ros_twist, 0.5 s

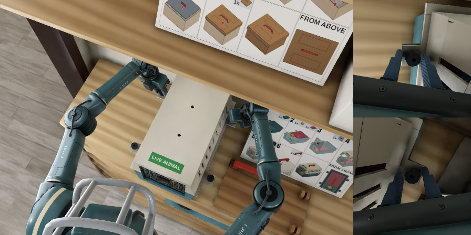R 643 -149 1008, 11 27 -96, 57 -80 -16, 34. L 644 164 1007, 5 -28 -96, -15 -95 27, 34. Base. Camera 54 -166 2248, 37 17 -91, 40 -91 0

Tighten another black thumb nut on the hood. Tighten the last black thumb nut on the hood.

right_twist: {linear: {x: 0.002, y: 0.001, z: 0.001}, angular: {x: -0.21, y: -0.46, z: 2.04}}
right_gripper: {position: 0.034}
left_twist: {linear: {x: -0.002, y: -0.001, z: 0.001}, angular: {x: -0.05, y: 0.60, z: 2.04}}
left_gripper: {position: 0.034}
cmd_vel: {linear: {x: 0.000, y: 0.000}, angular: {z: 0.000}}
